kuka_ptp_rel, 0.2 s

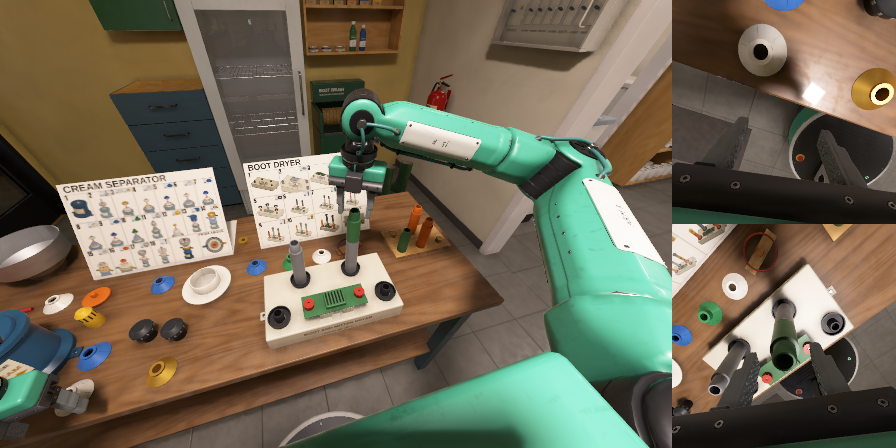R joints 96 42 -79 111 -80 102 -79, 520 -170 288, 0 0 -100, -50 -86 0, 54. L joints 106 101 -118 135 79 -83 44, 327 452 95, 0 0 -100, 17 -99 0, 74. Torso joints 549. Base. Head -15 42. Camera 134 -21 617, 72 -19 -67, -26 -97 0

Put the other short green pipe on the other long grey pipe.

R: PTP_REL {A1 4.36, A2 2.07, A3 -2.72, A4 -1.44, A5 2.70, A6 -0.39, A7 -3.90}
L: PTP_REL {A1 0.00, A2 -0.05, A3 -0.01, A4 0.05, A5 -0.03, A6 -0.01, A7 0.10}
